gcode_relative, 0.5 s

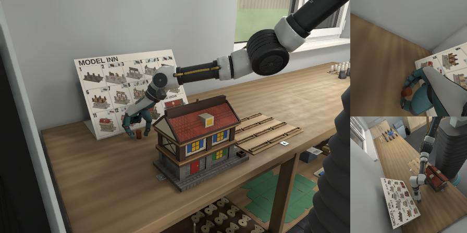R 495 -543 17, 0 0 -100, 99 -17 0, 32, tips 15 23 124, 24 70 126, 6 71 125, -10 40 66, -21 39 60. Base. Camera 538 207 400, -21 -89 -40, -97 24 -2

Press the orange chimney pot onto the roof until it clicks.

G91 G1 X0.0 Y0.0 Z0.0 A0.0 B0.0 C0.0 S21.6
M100 (thumb) -0.1 3.3 -0.5
M100 (index) 0.0 -8.1 -1.0
M100 (middle) 0.0 -5.9 0.0
